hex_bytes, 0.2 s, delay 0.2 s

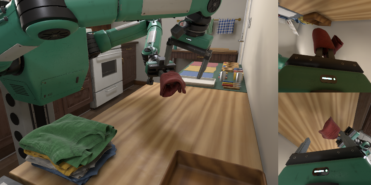R 143 122 620, -11 93 36, -82 -29 49, 107. L 112 178 664, 29 27 -92, 95 1 31, 13. Base. Camera 352, 0 32 95, 100 1 0

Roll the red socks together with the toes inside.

8178137FE80A7E76C7061800800800800800800E0E800800800
